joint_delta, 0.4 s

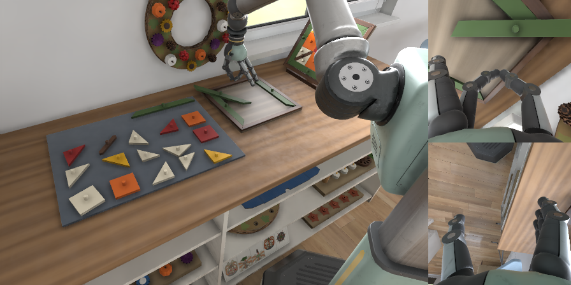R joints 144 31 -115 119 -73 42 113, 424 -139 247, -1 -1 -100, 47 88 -1, 126, tips 0 -75 145, 23 74 147, 0 74 147, -23 74 147. L joints 125 13 134 81 43 41 68, 539 549 76, 0 -2 -100, 24 97 -2, 0, tips 0 8 144, 23 -94 136, 0 -6 146, -23 -92 138. Torso joints 674. Base. Camera -505 401 646, 73 15 -67, 23 -97 3

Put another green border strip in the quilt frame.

Rr500500500 L487479436522553480337523t500513500i500491492m500486501r500489491 B500500500
